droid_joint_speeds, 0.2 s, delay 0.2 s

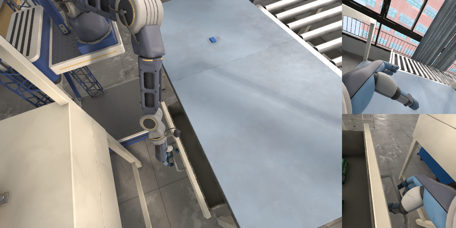R joints 56 80 -28 89 147 18 -49, 345 -716 692, 52 -18 -84, -71 -64 -30, 27, tips 11 13 104, 13 69 106, 5 36 62, -8 34 55. L joints -10 21 -8 143 -36 -62 95, 647 -18 1089, 29 -91 -30, -95 -32 6, 81, tips 13 10 103, 18 -89 104, 3 -89 105, -11 -90 102. Torso joints 573. Camera 341 -912 1395, 7 49 -87, 94 -33 -11

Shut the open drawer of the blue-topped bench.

[-0.11, 0.03, 0.06, -0.13, 0.03, -0.08, 0.12, 0.54, 0.001, -0.010, 0.000, 0.000, 0.000, 0.000, 0.000, 0.000, 0.000, 0.000, 0.000, 0.000, 0.00, 0.00, 0.00, 0.00, 0.00, 0.00, 0.00, 0.00, 0.000, 0.000, 0.000, 0.000, 0.000, 0.000, 0.000, 0.000, 0.000, 0.000, 0.000, 0.000, 0.000]
